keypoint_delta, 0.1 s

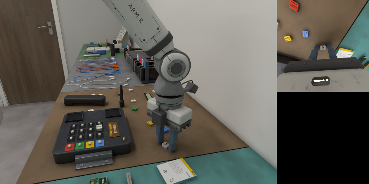R 77 324 389, 1 100 0, 66 -1 -76, 32. Base. Camera 339, 0 40 92, 100 0 0

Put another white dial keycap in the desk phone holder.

R500499500511500488490501512 B500500500
